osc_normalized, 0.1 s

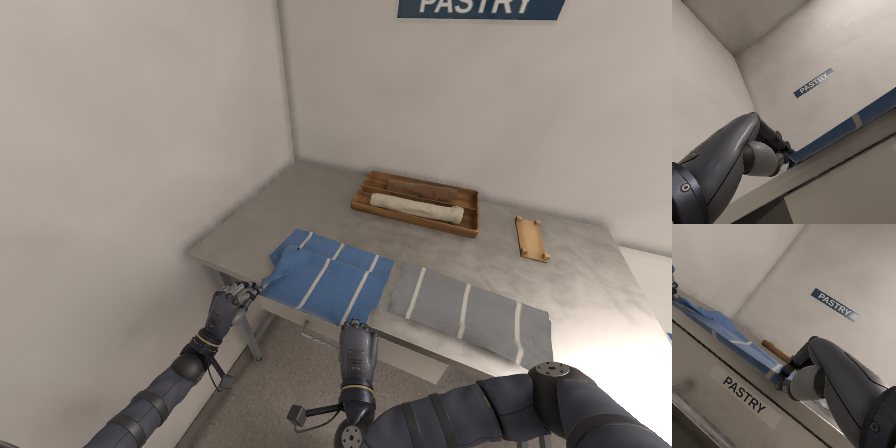R 440 47 878, 76 10 -64, 64 9 77, 0, tips 13 40 125, 17 51 126, 6 45 62, -10 43 56, -22 41 51. L 493 302 877, 91 -34 -24, -22 9 -97, 0, tips 12 -48 122, 22 -49 125, 3 -49 125, -13 -47 121, -27 -49 109. Base. Head 11 40. Camera 133 17 1450, 75 15 -64, 20 -98 0

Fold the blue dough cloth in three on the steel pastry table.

[0.000, 0.000, 0.000, 0.000, 0.000, 0.000, 1.00, 0.000, 0.000, 0.000, 0.000, 0.000, 0.000, 0.000, 0.000, 0.000, 0.000, 0.000, 0.000, 0.000, 0.000, 0.000, -0.020, 0.004, -0.007, -0.014, -0.022, 0.000, 1.00, 0.000, 0.000, 0.000, 0.000, 0.000, 0.000, 0.000, 0.000, 0.000, 0.000, 0.000, 0.000, 0.000, 0.000, 0.000, 0.000, 0.000, 0.000, 0.000, 0.000]
